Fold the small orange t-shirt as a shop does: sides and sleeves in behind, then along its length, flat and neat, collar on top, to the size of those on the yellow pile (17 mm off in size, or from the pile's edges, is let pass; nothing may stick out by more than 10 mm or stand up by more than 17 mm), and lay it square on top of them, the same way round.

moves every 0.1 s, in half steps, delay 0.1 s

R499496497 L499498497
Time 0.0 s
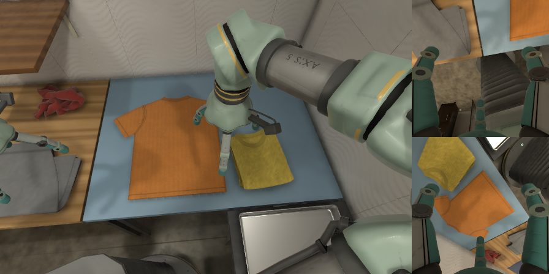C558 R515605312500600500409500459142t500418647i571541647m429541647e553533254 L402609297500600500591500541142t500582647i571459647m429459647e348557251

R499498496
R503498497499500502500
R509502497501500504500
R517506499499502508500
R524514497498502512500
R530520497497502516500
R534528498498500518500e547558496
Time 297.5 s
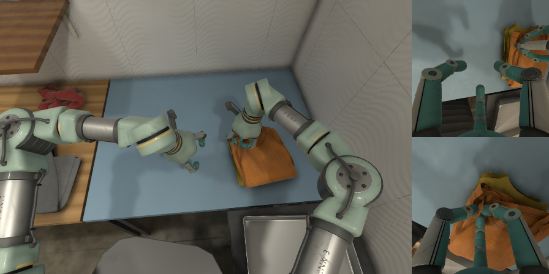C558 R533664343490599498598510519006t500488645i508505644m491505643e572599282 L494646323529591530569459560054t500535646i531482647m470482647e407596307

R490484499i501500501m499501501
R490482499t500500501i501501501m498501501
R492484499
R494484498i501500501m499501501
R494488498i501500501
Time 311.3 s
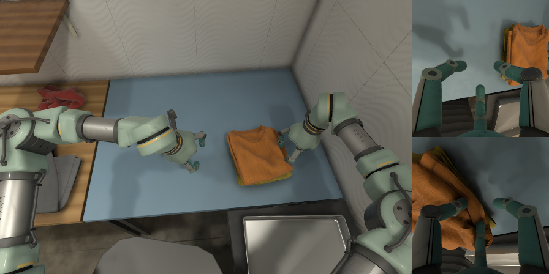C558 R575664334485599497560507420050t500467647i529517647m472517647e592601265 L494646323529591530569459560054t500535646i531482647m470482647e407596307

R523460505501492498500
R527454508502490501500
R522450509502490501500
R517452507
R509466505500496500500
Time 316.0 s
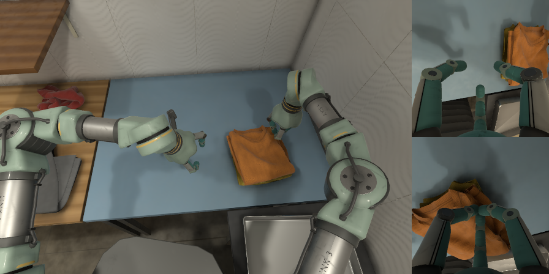C558 R567661351500600500566500425006t500487646i509504645m491505645e574599280 L494646323529591530569459560054t500535646i531482647m470482647e407596307

hold
R497486495t500496500i504503500m496503500
R497478495t500496500i504503500m496503500
R496470492t500495500i505503500m495503500
R494472492t500496500
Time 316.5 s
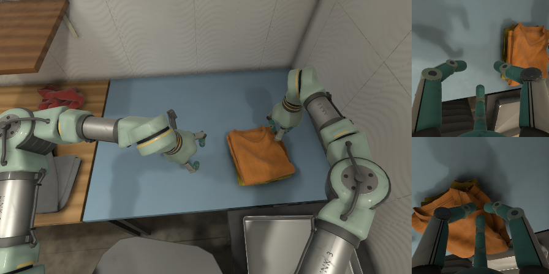C558 R567659350500600500566500425020t500482646i516509647m484509646e574597280 L494646323529591530569459560054t500535646i531482647m470482647e407596307

R493472489500504500500t500495500i505503500m495503500
R493474489500506500500t500496500
R492476487500510500500t500495500i505503500m495503500
R490478486500512500500t500496500
R488480484500514500500t500494500i505503500m495503500
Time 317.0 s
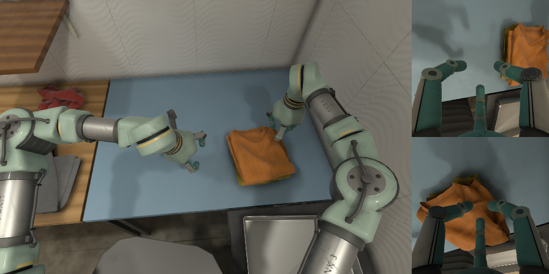C558 R565654349500600500562500422034t500475646i522512647m478512646e575594278 L494646323529591530569459560054t500535646i531482647m470482647e407596307

R488480484500516500500
R487480481500520500500t500494500i505503500m495503500
R487482481500522500500
R485484481500524500500t500495500i505503500m495503500
R486486479500526500500t500496500
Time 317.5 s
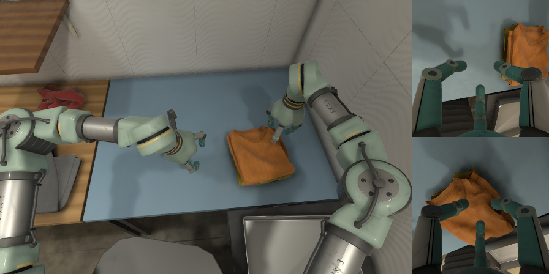C558 R563651346500600500551500414048t500468646i528516647m472516646e577592276 L494646323529591530569459560054t500535646i531482647m470482647e407596307

R486488479500526500500t500495500i505503500m495503500
R486490479500528500500
R486492479500528500500t500495500i505503500m495503500
R484492478500530500500
R484494476500530500500t500494500i505503500m495503500
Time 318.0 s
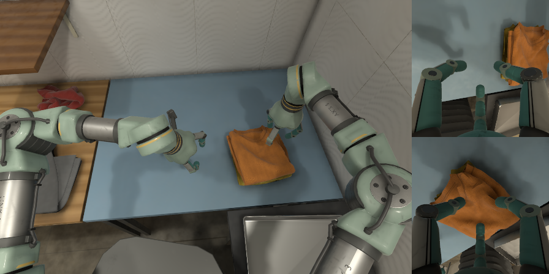C558 R561649342500600500533500406062t500461646i534519647m466520646e580590273 L494646323529591530569459560054t500535646i531482647m470482647e407596307

R484494476500530500500t500496500
R484496478500528500500t500494500i505503500m495503500e509510497
R484496478500528500500t500496500
R486498479500528500500t500494500i505503500m495503500
R486500479500528500500t500497500
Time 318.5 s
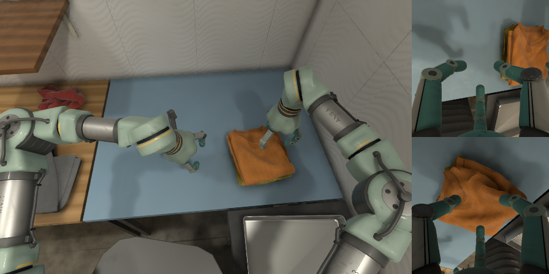C558 R558649337500600500513500401076t500453646i540523647m460523646e583591271 L494646323529591530569459560054t500535646i531482647m470482647e407596307

R485502481500526500500t500494500i505503500m495503500
R485504481500524500500t500497500
R487504481500522500500t500494500i506503500m495503500
R489504482500522500500t500497500i503502500
R488506484500518500500t500494500i506503500m494503500
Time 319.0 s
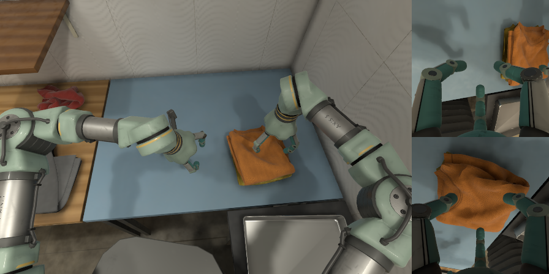C558 R556650334500600500495500400091t500446646i546526647m454527646e585592269 L494646323529591530569459560054t500535646i531482647m470482647e407596307

R488506486500516500500t500497500i503502500m497502500
R490508486500514500500t500494500i506504500m494503500
R491508489500512500500t500497500i503502500m497502500
R493510489t500493500i505503500m494503500
R494512492500504500500t500495500i504502500
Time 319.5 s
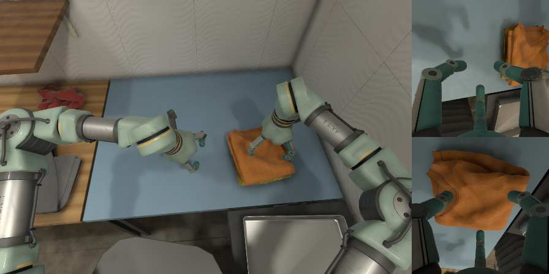C558 R554652332500600500485500401104t500440647i552530647m448530646e587593269 L494646323529591530569459560054t500535646i531482647m470482647e407596307

R494512492m497502500
R495512494
R495508494
R497504497
hold
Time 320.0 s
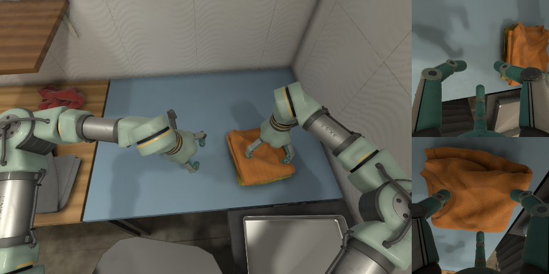C558 R553655331500600500484500401111t500436647i555532647m445532646e587595269 L494646323529591530569459560054t500535646i531482647m470482647e407596307

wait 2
R499508497
R499520497
R499530497
R498532499
R497530497
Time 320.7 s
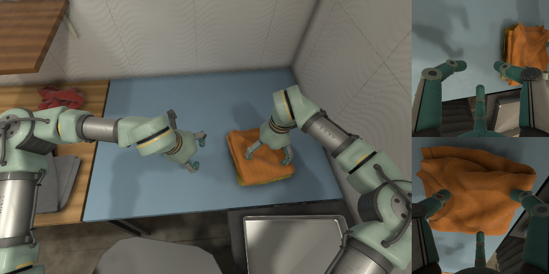C558 R554659331500600500485500401111t500436647i555532647m445532646e588598269 L494646323529591530569459560054t500535646i531482647m470482647e407596307

R497524497
R499518497
R499512497t500498500i502501500m498501500
R498508499
Rm498501500
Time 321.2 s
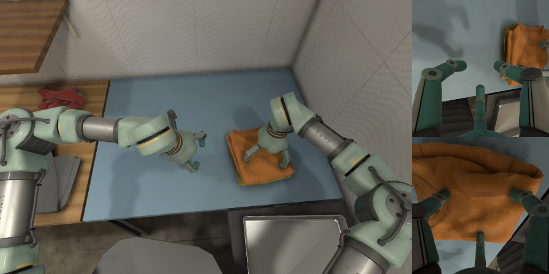C558 R554664331500600500484500401113t500435647i556532647m444532647e588600269 L494646323529591530569459560054t500535646i531482647m470482647e407596307

Ri501501499
Rt500497500i503502499m497502500
Ri503502499
Ri503502500m497502500
Ri503502500m499501500
Rt500498500i504502500m498501500
Rm498501500
Rt500498500
R499498497
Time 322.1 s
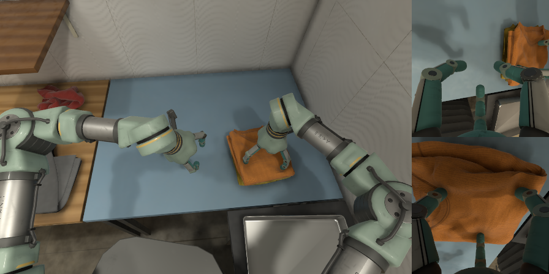C558 R553664331500600500485500401127t500429647i563536646m439535647e588600269 L494646323529591530569459560054t500535646i531482647m470482647e407596307

Rt500497500i503502500m497502500
Rm496502500
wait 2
Rt500498500i503501500m497501499
hold
Ri502501500m497501499
Rm498501500
Rt500497500i502501500m496502500
hold
Rt500496500i503502500m496503500
Rm497502500
Rt500496500i504503500m497502500
R499496497m500500501
R499494497
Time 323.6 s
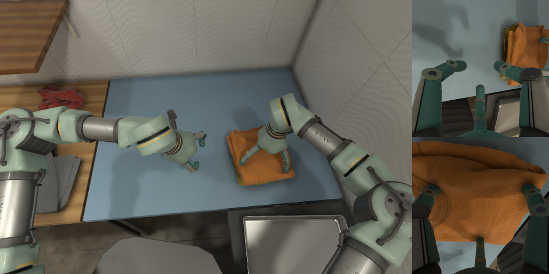C558 R553664331500600500485500401142t500419647i572542646m428542646e588600269 L494646323529591530569459560054t500535646i531482647m470482647e407596307

R499488497
R499482497i500500499m501499500
R498474499i499500500
R496468499i499499500
R496462499i499499500
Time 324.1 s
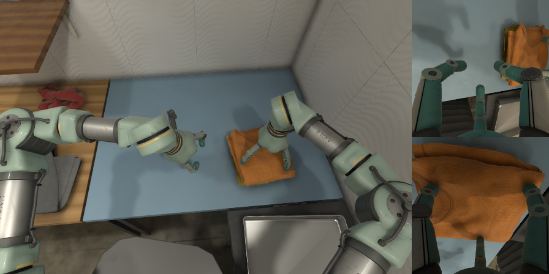C558 R554661331500600500485500401142t500418647i572542647m430540647e588598269 L494646323529591530569459560054t500535646i531482647m470482647e407596307

R497458497
R499456497
R499456497
R499460497
R496466499
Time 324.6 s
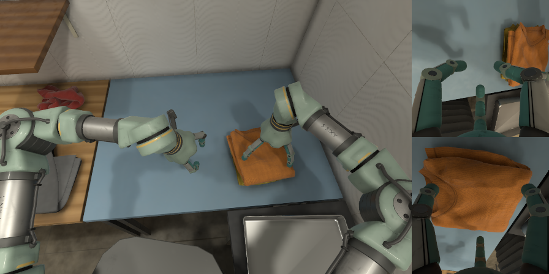C558 R554653331500600500485500401142t500418647i571541647m430540647e587594268 L494646323529591530569459560054t500535646i531482647m470482647e407596307

R497478497
hold
R499494497
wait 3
R504494499500498500500t500505500i496498500m503498500
R510492501500494500500t500512500i489494500m510494500
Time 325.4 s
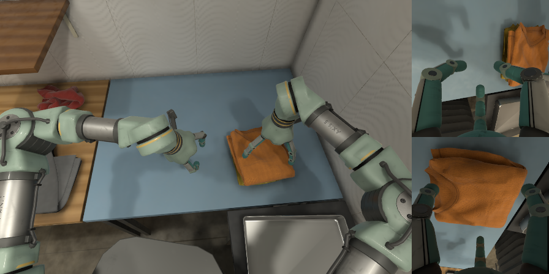C558 R553650331500600500485500401142t500418647i570541647m430540647e587592268 L494646323529591530569459560054t500535646i531482647m470482647e407596307

R516490503500490500500t500512500i490494500m510495500
R518490504500486500500t500510500i491494500m509495500
R520490504499486502500t500507500i491494500m509495500
R519490506501484503500t500505500i490494500m509495500 L498498499
R521490507501484503500t500505500i490495500m509495500 L505498504500504500500
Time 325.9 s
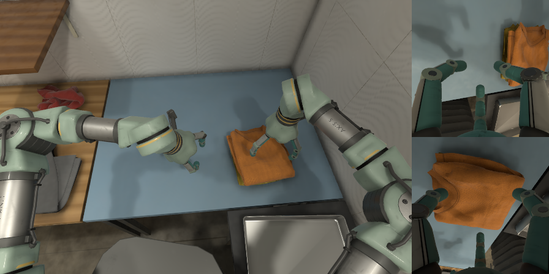C558 R557649332499600500492500400113t500434647i555531647m444532647e587592267 L494646323529591530569459560054t500535646i531482647m470482647e407596307

R523490507502482501500t500506500i490495500m509495500 L514498509501508498500
R525490506500482500500t500507500i490495500m509495500 L523500514501510496500
R525490506500480500500t500508500i490494500m509495500 L527500515501512496500
R525490508499480502500t500508500i490494500m510494500 L530502518501514496500
R525490508501480503500t500509500i491494500m510494500 L532502519501516496500
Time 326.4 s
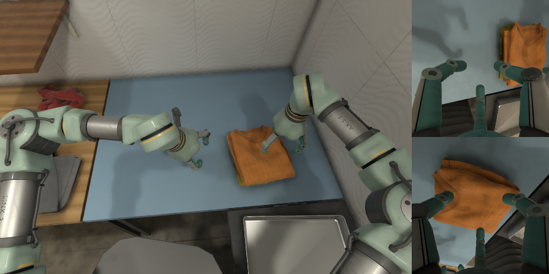C558 R562648334498600500505500400085t500444647i541524647m457525647e587591267 L498646325532590528572458555054t500535646i531482647m470482647e409598308

R527492508501480503500t500508500i496497500m505497500 L536504520502518494500
R527494508502478501500t500509500i496498500m505497500 L536506520502520494500
R527494508502478501500t500511500 L537506522502520492500
R525496508500478500500t500507499i488494497m512493497 L537508522502520492500
R525496508499478502500t500502500i499500500m502499500 L535510522502520492500
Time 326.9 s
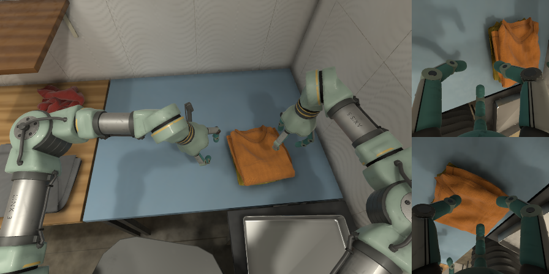C558 R568647336497600500520501402063t500459647i533519647m466520647e587591267 L506648330539589524577454545054t500535646i531482647m470482647e413602309

R525498508499478502500t500502500 L536510520502522492500
R525498508501478503500m496502501 L534514519502522494500
R523500507502478501500 L534514519502522494500
R523500507502478501500i501500500 L532516519502522492500
R521502507500478500500 L531516516502522492500
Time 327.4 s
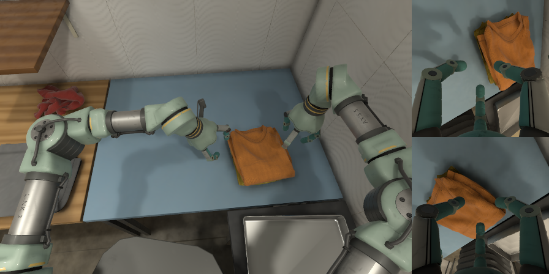C558 R574647338495600500535501407059t500462647i532519647m468519647e586591268 L514651334546587519581451532054t500535646i531482647m470482647e418607310

R520502509499478502500 L529518515502522492500
R518504508499480502500 L527518515502522494500
R517504507501480503500 L525520514502520494500
R515504505502482501500 L522520511502516494500
R515504505502482501500 L520520510501510496500
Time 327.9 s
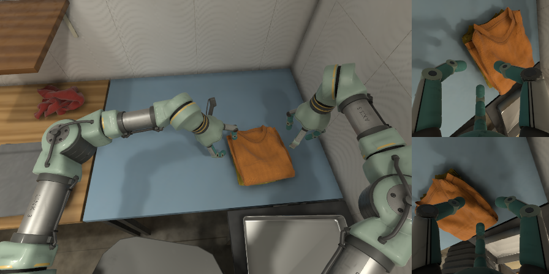C558 R578648340494600499549502413060t500462647i533519647m467519647e585593270 L520655338552585512582447519054t500535646i531482647m470482647e422613310

R513504504500484500500 L517518507
R511504504499486502500 L517518507
R511506504499488502500 L513518504
R510504503 L511516506
R508504502 L508514502
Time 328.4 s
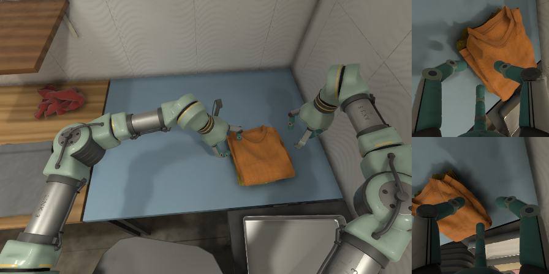C558 R581650342493600498558503419060t500462647i533519647m467519647e584594272 L524659339553584510582446516054t500535646i531482647m470482647e426616310

L504508501
hold
hold
L499498497
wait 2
L503504499
L506512500
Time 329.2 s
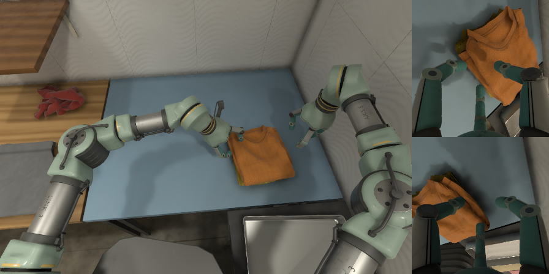C558 R582651342493600498559503419060t500462647i533519647m467519647e583594272 L525661340553584511582446516054t500535646i531482647m470482647e427617310

L510516501
L512516502
L515510500
L515504500
L516500501
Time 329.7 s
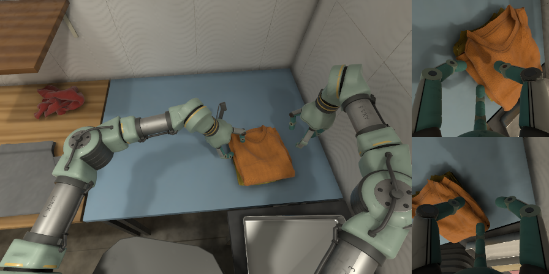C558 R582651342493600498559503419060t500462647i533519647m467519647e583594272 L528664341553584511582446517054t500535646i531482647m470482647e430619310

L516498501
L516498501
L515498500
L515496500
L512496502
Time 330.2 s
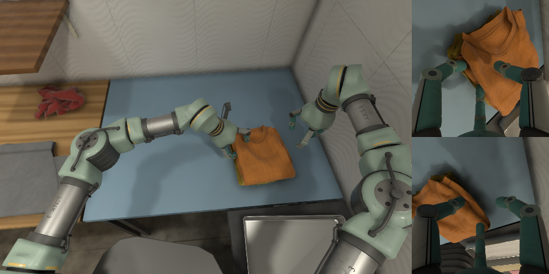C558 R582651342493600498559503419060t500462647i533519647m467519647e583594272 L531665341553584511582446516054t500535646i531482647m470482647e434619309

L511494499
Lm499501499
L501490498
L499486497
L494480498
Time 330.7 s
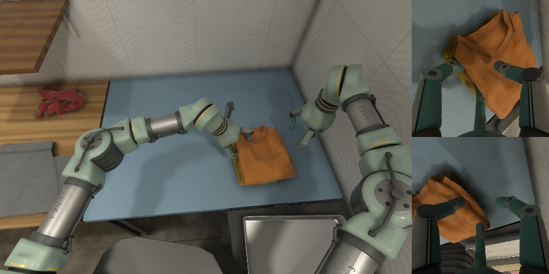C558 R582651342493600498559503419060t500462647i533519647m467519647e583594272 L533664342553584511582446516054t500535646i531482647m470483646e436618309

L490478497
L483480495
L477484493
L471488493
L465488491m500499501
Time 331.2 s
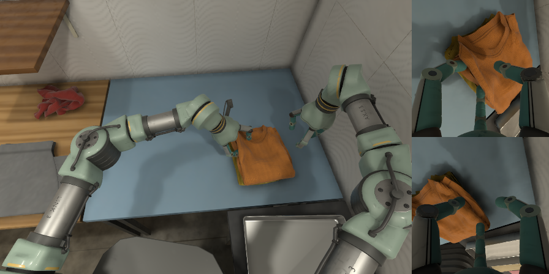C558 R582651342493600498559503419060t500462647i533519647m467519647e583594272 L531661341553584511582446516054t500535646i531482647m469483646e433616309

L459484491
L454478487
L447470487m501500500
L444462484
L445458482
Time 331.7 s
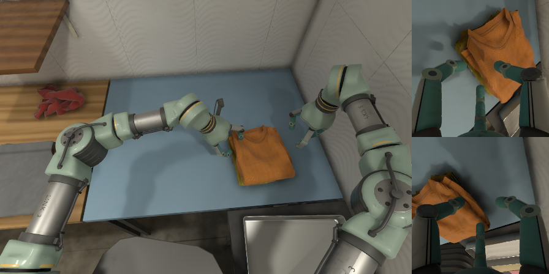C558 R582651342493600498559503419060t500462647i533519647m467519647e583594272 L523657339553584511582446516055t500535646i531482647m469482647e423614310

L449460482
L464470487
hold
hold
hold
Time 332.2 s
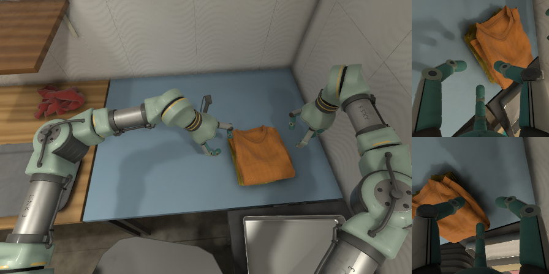C558 R582651342493600498559503419060t500462647i533519647m467519647e583594272 L515651337553584511582446516054t500535646i531482647m470482647e416611310

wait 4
L496496499
hold
hold
L509496499
L523496501
L537494501
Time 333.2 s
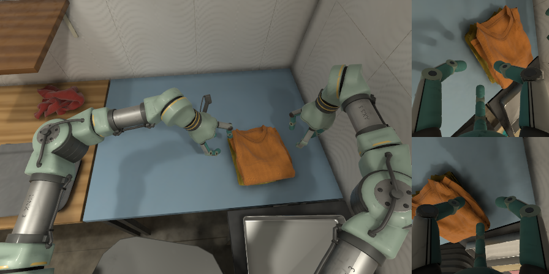C558 R582650342493600498559503419060t500462647i533519647m467519647e583594272 L515651337553584511582446517054t500535646i531482647m470482647e418610310

L547496504
L551496504
L553498504
L551500504
L549504505
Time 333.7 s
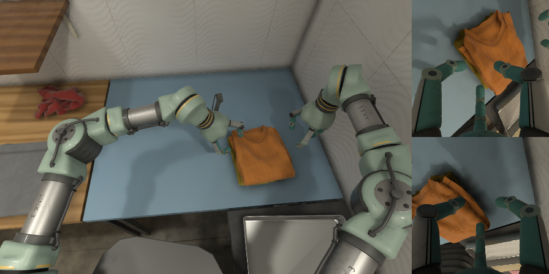C558 R582651342493600498559503419060t500462647i533519647m467519647e583594272 L525651339553584510582446516054t500535646i531482647m470482647e429610310

L547508504
L545510504
L539512504
L533512502
L527512502
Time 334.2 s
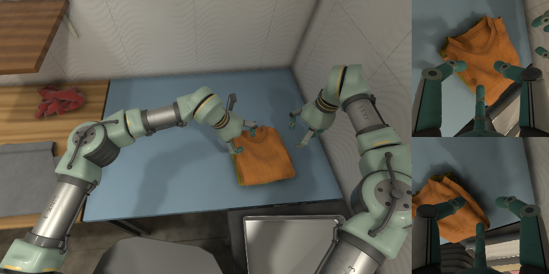C558 R582651342493600498559503419060t500462647i533519647m467519647e583594272 L535653340553584510582446516054t500535646i531482647m470482647e439611308

L521512500
L513518500
L504526499
L498530499
L494528498
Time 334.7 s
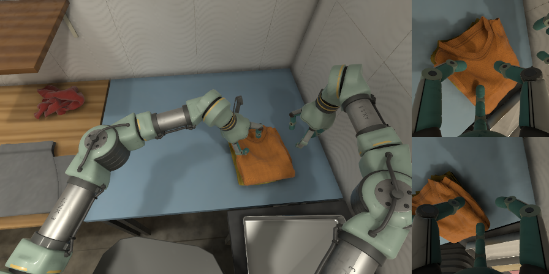C558 R582651342493600498559503419060t500462647i533519647m467519647e583594272 L539658341553584511582446516054t500535646i531482647m470482647e442614307

L492522498
L490516497
L489510496
L487506494
L487502494
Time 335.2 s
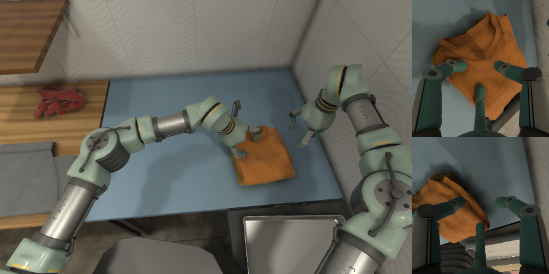C558 R582651342493600498559503419060t500462647i533519647m467519647e583594272 L538662341553584511582446516054t500535646i531482647m470482647e440617308

L487500496
L487498496e493514502
L487496496e493512502
L489492496
L492488498
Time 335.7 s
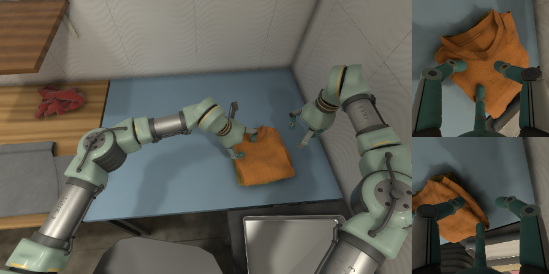C558 R582651342493600498559503419060t500462647i533519647m467519647e583594272 L536663340553584511582446516054t500535646i531483647m470483647e438618309

L493478496i499500500
L491468495
L485460493
L480456491
L476460490502500501500
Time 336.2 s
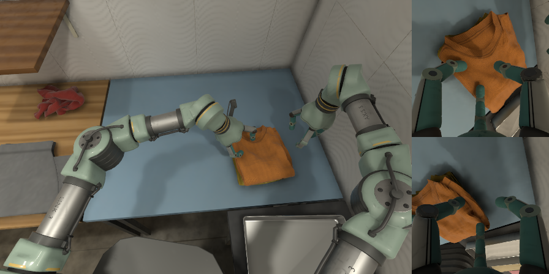C558 R582651342493600498559503419060t500462647i533519647m467519647e583594272 L534658339553584511582446516054t500535646i530483647m470482647e436614309

L473468492503500503500
L470474488503500505500
L464476487504498508500
L457474484505498510500
L450476478505498510500
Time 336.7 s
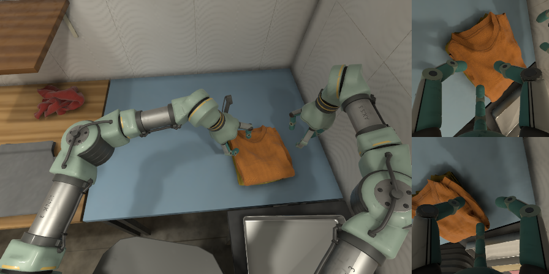C558 R582651342493600498559503419060t500462647i533519647m467519647e583594272 L528652338551585513584448516054t500535646i530483647m470482647e431609309

L441474475505498510500
L436478471505498510500
L427478471507498513500
L425482466507498513500
L421484464507498513500
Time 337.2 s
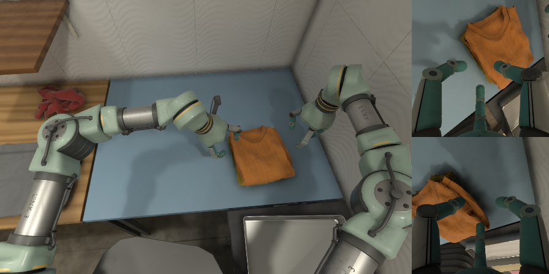C558 R582651342493600498559503419060t500462647i533519647m467519647e583594272 L516648333544588517587454515054t500535646i530483647m470482647e420602309

L420488462505498510500
L419490464504498508500i501500500
L423492465503498505500
L429494467
L440496471
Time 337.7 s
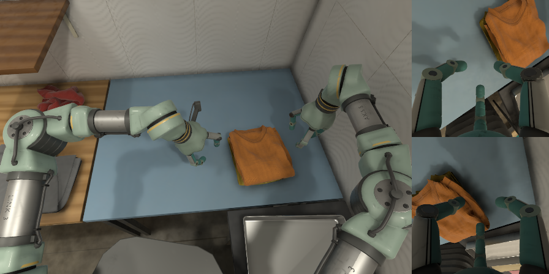C558 R582651342493600498559503419060t500462647i533519647m467519647e583594272 L500646326538590521590458515054t500535646i530483647m470482647e406598307

L459496478499500502500
hold
hold
hold
hold
